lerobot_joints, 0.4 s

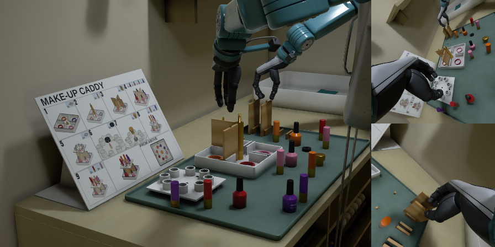R joints 72 54 -103 96 33 -43 73, 506 -292 142, 0 0 -100, 100 0 0, 22, tips 15 29 125, 24 65 126, 6 65 126. L joints 67 82 -84 131 69 -41 8, 356 260 258, 0 0 -100, -71 71 0, 35, tips 15 -22 124, 24 -72 125, 6 -72 125. Torso joints 467. Base. Camera -208 1301 562, 52 -80 -28, -84 -54 -2
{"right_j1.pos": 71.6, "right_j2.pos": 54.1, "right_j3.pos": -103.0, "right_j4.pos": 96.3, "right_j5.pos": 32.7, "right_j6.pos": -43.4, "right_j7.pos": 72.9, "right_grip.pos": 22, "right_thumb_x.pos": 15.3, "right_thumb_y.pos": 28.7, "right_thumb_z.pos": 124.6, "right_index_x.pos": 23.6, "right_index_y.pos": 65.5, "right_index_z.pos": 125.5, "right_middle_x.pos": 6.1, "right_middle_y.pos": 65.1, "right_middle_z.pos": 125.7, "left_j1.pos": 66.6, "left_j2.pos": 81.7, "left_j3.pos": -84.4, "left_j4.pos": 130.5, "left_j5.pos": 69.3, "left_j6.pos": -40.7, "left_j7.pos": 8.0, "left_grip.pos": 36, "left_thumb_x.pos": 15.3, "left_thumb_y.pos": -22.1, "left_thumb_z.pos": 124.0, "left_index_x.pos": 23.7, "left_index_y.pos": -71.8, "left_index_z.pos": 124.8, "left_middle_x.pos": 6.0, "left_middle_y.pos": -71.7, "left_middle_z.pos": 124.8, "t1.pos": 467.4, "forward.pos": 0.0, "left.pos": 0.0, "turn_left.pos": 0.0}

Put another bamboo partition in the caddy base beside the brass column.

{"right_j1.pos": 68.4, "right_j2.pos": 51.4, "right_j3.pos": -104.3, "right_j4.pos": 91.5, "right_j5.pos": 28.7, "right_j6.pos": -40.0, "right_j7.pos": 76.4, "right_grip.pos": 4, "right_thumb_x.pos": 15.4, "right_thumb_y.pos": 38.2, "right_thumb_z.pos": 124.6, "right_index_x.pos": 23.6, "right_index_y.pos": 55.7, "right_index_z.pos": 125.6, "right_middle_x.pos": 6.1, "right_middle_y.pos": 54.6, "right_middle_z.pos": 125.8, "left_j1.pos": 66.5, "left_j2.pos": 81.7, "left_j3.pos": -84.5, "left_j4.pos": 130.4, "left_j5.pos": 69.2, "left_j6.pos": -40.5, "left_j7.pos": 8.1, "left_grip.pos": 37, "left_thumb_x.pos": 15.4, "left_thumb_y.pos": -21.7, "left_thumb_z.pos": 124.0, "left_index_x.pos": 23.6, "left_index_y.pos": -71.9, "left_index_z.pos": 124.8, "left_middle_x.pos": 6.0, "left_middle_y.pos": -71.3, "left_middle_z.pos": 124.9, "t1.pos": 468.4, "forward.pos": 0.0, "left.pos": 0.0, "turn_left.pos": 0.0}
